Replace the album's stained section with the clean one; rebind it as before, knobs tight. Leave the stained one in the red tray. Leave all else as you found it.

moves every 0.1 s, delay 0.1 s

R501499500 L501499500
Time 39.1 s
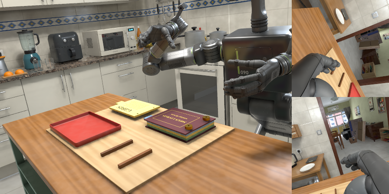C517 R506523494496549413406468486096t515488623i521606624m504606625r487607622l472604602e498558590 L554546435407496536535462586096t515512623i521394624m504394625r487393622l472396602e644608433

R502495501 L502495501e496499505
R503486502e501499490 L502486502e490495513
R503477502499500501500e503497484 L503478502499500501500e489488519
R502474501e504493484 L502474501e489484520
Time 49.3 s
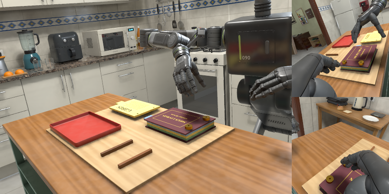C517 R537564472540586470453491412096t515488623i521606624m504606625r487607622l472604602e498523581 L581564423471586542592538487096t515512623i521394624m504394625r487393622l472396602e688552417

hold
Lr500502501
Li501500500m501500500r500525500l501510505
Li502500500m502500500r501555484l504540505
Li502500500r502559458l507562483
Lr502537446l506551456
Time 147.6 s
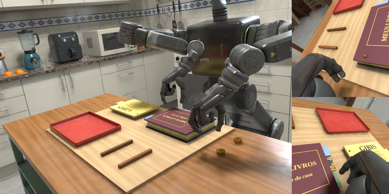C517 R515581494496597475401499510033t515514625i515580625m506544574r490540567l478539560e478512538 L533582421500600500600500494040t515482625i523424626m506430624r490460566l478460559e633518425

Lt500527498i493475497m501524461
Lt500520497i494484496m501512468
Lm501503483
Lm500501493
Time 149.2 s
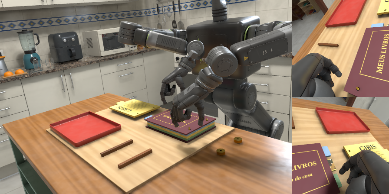C517 R515581494496597475401499510033t515514625i515580625m506544574r490540567l478539560e478512538 L519582436501599514600500490038t515491624i515420625m506456574r490460566l478460559e618517423

Lt500498500i499500500m501500500r500499500
L500499502t500496500i500499500m501500500
Lt500496500m500500501
L500500501t501496500i501504500m499500499r500500499
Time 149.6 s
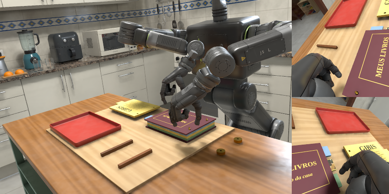C517 R515581493496597475401499510033t515514625i515580625m506544574r490540567l478539560e478512538 L518582437501599515600500490035t515489624i515420625m507456574r490459566l478460559e617516423

R500504502 L500504501t500499500i500501500m499500500r500501500
R499510502e501500498 L500509501499500501500t500499500i500499500
R499513502e505495496 L500512502
R500513501e503498496 L500513501
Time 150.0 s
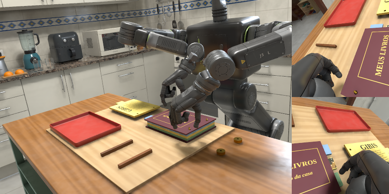C517 R515585494496597475401499510033t515514625i515580625m506544574r490540567l478539560e479512537 L518586437501599514600501490033t515487624i515421625m506456574r490460566l478460559e617518423

R500512501e502503496 L500510501
R500511502 L501510502
L500504502
hold
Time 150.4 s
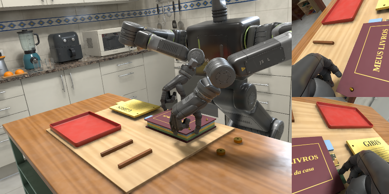C517 R515589494496597475401499510033t515514625i515580625m506544574r490540567l478539560e479513536 L518590437500599514599501490033t515487624i515421625m506456574r490460566l478460559e616520422

hold
hold
hold
L500498501
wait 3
Rt500506500i500494500 Lt500494500i500505500
Rt500511500i500489500 Lt500489500i500511500
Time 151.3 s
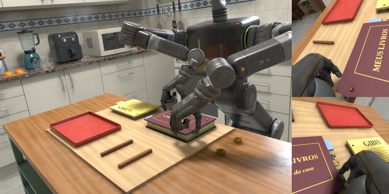C517 R515589494496597475401499510031t515515625i515578625m506544574r490540567l478539560e479513535 L518589437500599514599501490032t515485624i515421625m506456574r490460566l478460559e616520422

Rt500512500i500488500 Lt500488500i500512500
Rt500502500i500498500r500500499l500500499 Lt500499500i500501500
Rt501502499i501498499m500500498r500500497l501500498 Lt501499499i500502499m500500498r500499498l501500499
Rt501505499i501495499m500500497l501500497 Lm500500497r500500497l501500498
Rt502507499i501493499m500500497r500500497 Lt501494499i500506499r500500497l500500497
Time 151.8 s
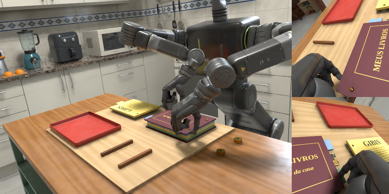C517 R515589494496597475401499510022t514521624i515572625m506544573r490540564l479540558e479513535 L518589436500599514599501490023t514480624i515428625m506456572r490460564l479460558e616520422

Rt501506499m500500497r500500497l500500498 Lm500500497r500500497
Rm500500497r500501498l500501498 Lm500500497l500500498
R500499501499500500500r500501498 Lr500499498
hold
hold
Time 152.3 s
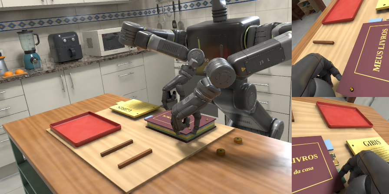C517 R515589494496597474401499510020t514523624i515571625m506544569r490541561l479540555e479513536 L518589436500599514599501490021t514479624i514429625m506456569r490459561l479460555e616520422

R500494500 L500493503
R501489499 L500488504
R501485499 L500484504
R500484499t503504499 L500484503
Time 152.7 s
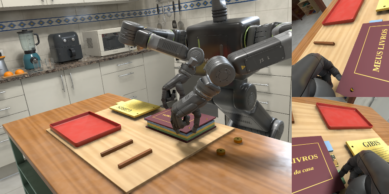C517 R515587494496597474401499510020t513523624i515572625m506544569r490541561l479541555e479511536 L518587437500599514600501490022t513479624i514429625m506456568r490459561l479460555e617518423

R500485500 L500485503e501493500
R500487500 L500487503e500493502
R500491500 L500492503
L500497503t503495500
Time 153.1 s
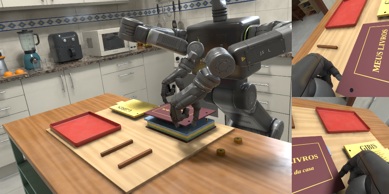C517 R515581494496597474401499510021t514522624i515572625m506544569r490541561l479541555e479508538 L518581437500599514600501490022t513479624i514428625m506456568r490459561l479460555e618516423

hold
hold
R491499494500496500500 L497498498500497500500
R480499488500492500500 L495498493500493500500
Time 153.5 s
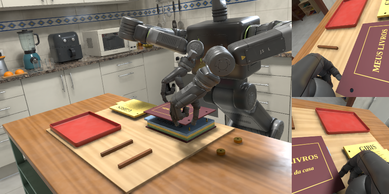C517 R513581493497597475400499508021t514522624i515572625m506544569r490541561l479541555e478508539 L518581436500599514600501492022t513479625i514429625m506457568r490459561l479460555e617516423

R468499482499488500500 L491499488500489500500
R460498477499486500500 L488499485500486500500t504494499
R457498473499484500500 L487499483500484501500
R457498471499483500500 L488498484500484501500e489488503
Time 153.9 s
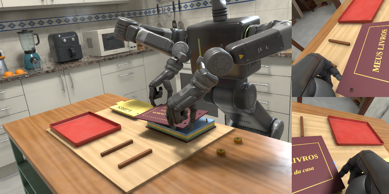C517 R498581483502597475401499489021t514522624i515572625m506544569r490541561l479541555e471508550 L514581429497599513599501511022t513479624i514428625m506457568r490459561l479460555e615514423

R458498471499484500500 L488498485500484500500e488488503
R458497470499484500500 L487498486500483500500e487494502
R458497469499483501500 L485498486500483501500e485502500
R458499468499483501500 L485499487499484501500
